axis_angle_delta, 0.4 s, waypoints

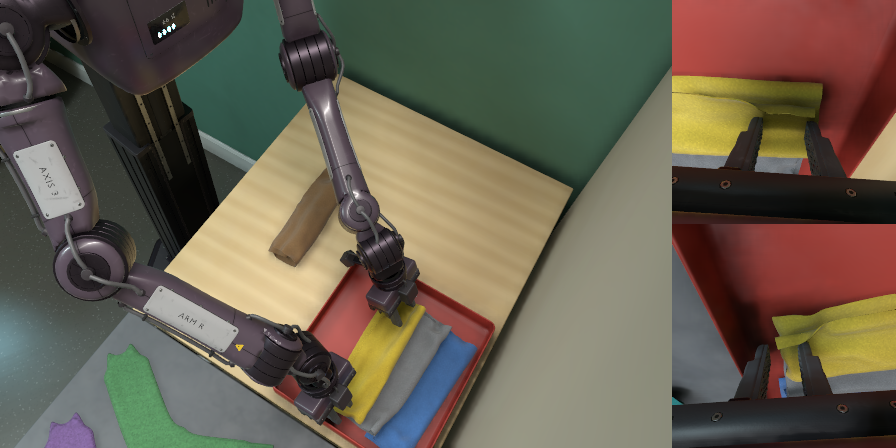R 596 -187 825, 35 4 -94, -10 100 1, 26. L 567 44 822, 35 5 -93, -10 100 1, 40. Base. Camera 722 -386 1957, -30 38 -88, 76 64 2

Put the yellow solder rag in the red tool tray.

right position: 0.0 0.0 0.0; rotation: 0.86 0.43 0.28 0.2; gripper: 1.7
left position: -0.1 0.1 -0.2; rotation: 0.39 0.73 0.56 0.2; gripper: 4.1
base: 0.0 0.0 0.0
